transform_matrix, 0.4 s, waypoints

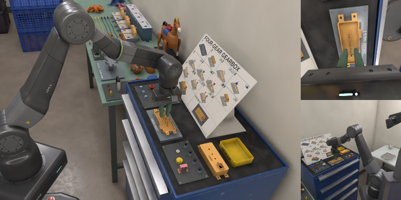R 515 353 54, 0 0 -100, -82 -57 0, 16. Base. Camera 658 -455 771, -20 76 -62, 95 29 6
matrix: 0.573 -0.820 0.005 0.515 -0.820 -0.573 -0.002 0.353 0.004 -0.003 -1.000 0.054; gripper: 0.016
base: 0.000 0.000 0.000

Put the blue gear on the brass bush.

matrix: 0.573 -0.820 0.004 0.514 -0.820 -0.573 -0.001 0.357 0.003 -0.002 -1.000 0.065
